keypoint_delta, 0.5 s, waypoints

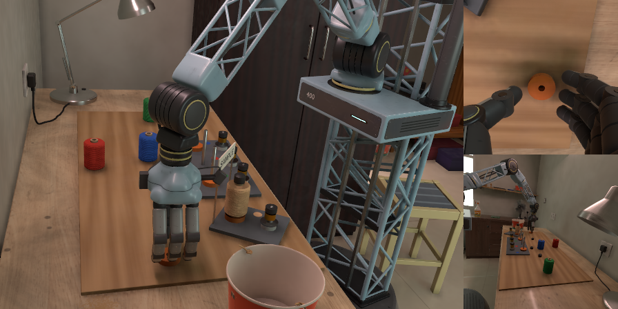R -63 569 821, 0 100 -2, 26 -2 -97, 54, tips 0 -40 176, 30 38 178, 0 38 178, -30 37 178. Camera 623, 4 41 91, 99 -11 0

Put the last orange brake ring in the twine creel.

R501519500498501504501500495t500501500i500499500m500500500r500500500
